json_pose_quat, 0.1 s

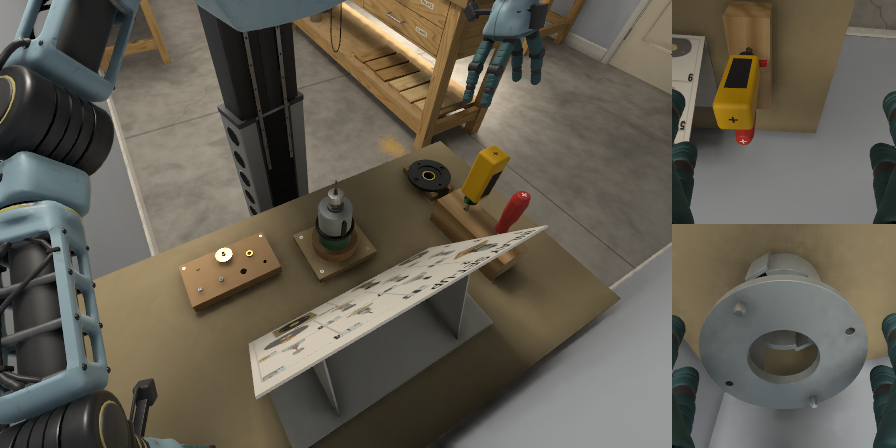R 518 -559 921, 12 -7 -99, 50 87 0, 112, tips 19 -66 131, 19 66 132, -19 66 131, -19 -66 131. L 426 183 1122, 30 -4 -95, 15 99 0, 112, tips 19 66 131, 19 -66 131, -19 -66 131, -19 66 131. Base. Camera 631 -408 1442, -43 42 -80, 67 74 2
{"right": {"position": [0.518, -0.559, 0.921], "rotation": [0.068, 0.258, 0.964, -0.017], "gripper": 0.112, "thumb": [0.019, -0.066, 0.131], "index": [0.019, 0.066, 0.132], "middle": [-0.019, 0.066, 0.131], "ring": [-0.019, -0.066, 0.131]}, "left": {"position": [0.426, 0.183, 1.122], "rotation": [0.154, 0.073, 0.985, -0.011], "gripper": 0.112, "thumb": [0.019, 0.066, 0.131], "index": [0.019, -0.066, 0.131], "middle": [-0.019, -0.066, 0.131], "ring": [-0.019, 0.066, 0.131]}, "base": [0.000, 0.000, 0.000]}

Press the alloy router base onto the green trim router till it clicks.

{"right": {"rotation": [0.068, 0.258, 0.963, -0.018], "index": [0.019, 0.066, 0.131]}, "left": {"rotation": [0.154, 0.073, 0.985, -0.012]}}
